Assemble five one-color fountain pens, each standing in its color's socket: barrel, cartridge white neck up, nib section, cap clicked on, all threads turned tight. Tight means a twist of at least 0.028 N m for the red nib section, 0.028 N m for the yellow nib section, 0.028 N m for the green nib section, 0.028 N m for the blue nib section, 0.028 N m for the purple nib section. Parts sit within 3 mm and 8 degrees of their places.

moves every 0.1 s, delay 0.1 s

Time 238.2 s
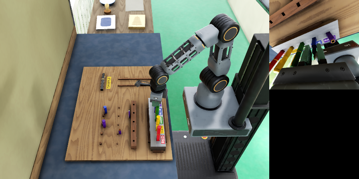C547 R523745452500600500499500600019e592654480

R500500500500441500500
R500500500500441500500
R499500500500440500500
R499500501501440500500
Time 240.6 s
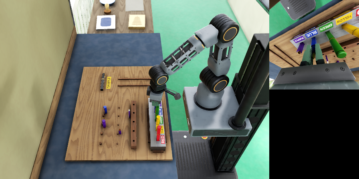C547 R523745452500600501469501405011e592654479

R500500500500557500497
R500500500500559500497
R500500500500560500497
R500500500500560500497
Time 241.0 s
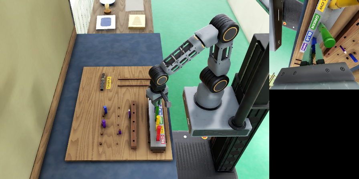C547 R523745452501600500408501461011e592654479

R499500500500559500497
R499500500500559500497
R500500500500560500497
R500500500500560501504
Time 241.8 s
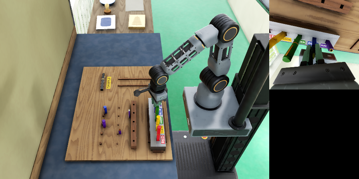C547 R523745452501600500482500598011e592654479

R500500500500560501500
R500500500500560501500
R499500500500559501500
R499500500500559500500
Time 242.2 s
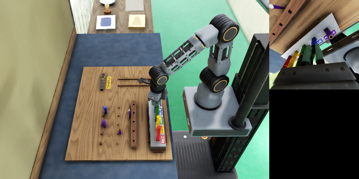C547 R523745452500600500566500575011e592654479

R499500500500560500500
R500500500500560501500
R500500500500559501500
R499500501500555501510
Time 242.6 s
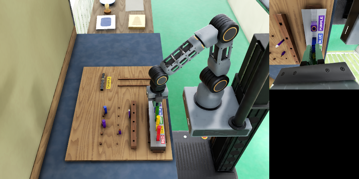C547 R523745452500600501600500495011e592654479

R499500501500535500508
R500500500
hold
R500500500500496501500
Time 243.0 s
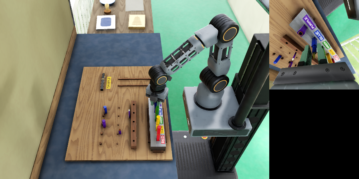C547 R523745452500600500589500455021e592654479

R500500500500475500500
R500500500500453500500
R500500500500443500500
R500500500500440500500
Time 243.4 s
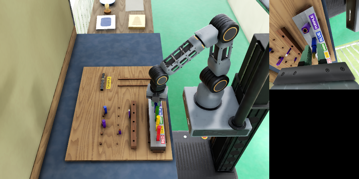C547 R522745452500600500600500500019e592654479

R500500500500440500500
R500500500500441500500
R500500500500441500500
R500500500500440500500
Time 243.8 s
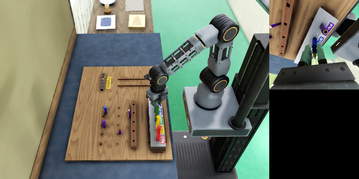C547 R523745452500600500562500579019e592654479

R500500500500440500500
R500500500500441500500
R500500500500441500500
R500500501500441500500
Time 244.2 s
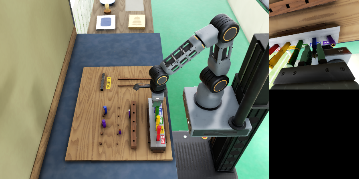C547 R523745451500600499477500597019e592654479

R500500501501441500500
R500500500501440500500
R500500499500440500500
R500500500500441500500
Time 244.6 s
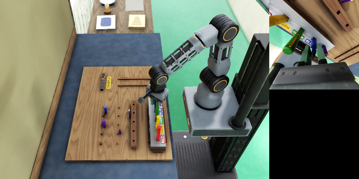C547 R523745452500600500410500543019e592654479

R500500500500441500500
R500500500500441500500
R500500500500441500500
R500499501500440500500
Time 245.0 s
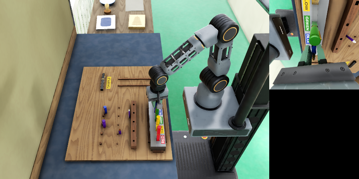C547 R523745452500600500410501457019e591654479

R500499500500440500500
R500500500500445500489
R500500500500466500500
R500500500500488500500
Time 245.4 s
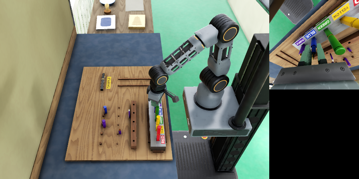C547 R523745452500600501471501404019e592654479

R500500500500498500500
hold
hold
hold
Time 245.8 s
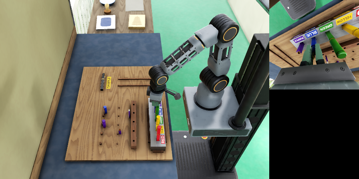C547 R523745452500600501476501403011e592654479

R500500500500500500497
R500500500500500500497
R500500500500500500497
R500500500500500500497
R500500500500500500497
R500500500500500500497
R500500500500500500497
R500500500500500500497
R500500500500500500497
R500500501500500500497
R500500501500504500497
R500500500500525500497
R500500500500546500504
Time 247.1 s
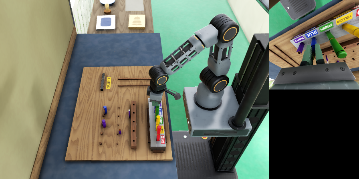C547 R523745452500600500469501405011e592654479

R500500500500556500500
R500500500500558500500
R500500500500558500500
R500500500500558500500
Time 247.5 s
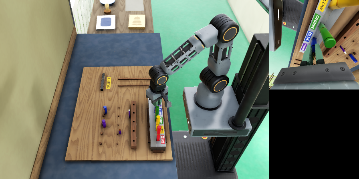C547 R523745452500600500409500460011e592654479

R500500500500558500500
R500500500500558500500
R499500500500558500500
R499500500500558500500
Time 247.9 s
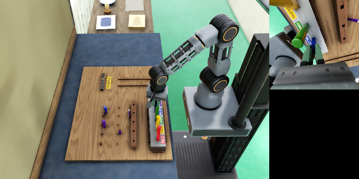C547 R523745452500600500410500544011e592654479

R500500500500558500500
R500500500500558501500
R500501500500558501500
R499501500500558500500
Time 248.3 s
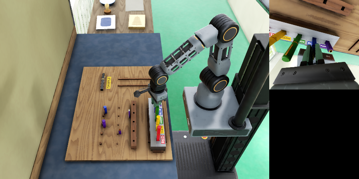C547 R523745452500600500477500597011e592654479

R499500500500558500500
R499500500500558501500
R500501500500558501500
R499501500500558501500
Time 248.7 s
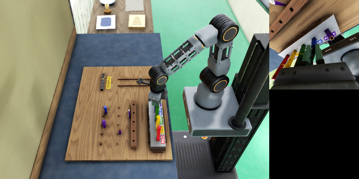C547 R523745452500600500560500580011e592654479

R499500500500558501500
R499500500500558501500
R499501500500558501500
R499501500500558500500
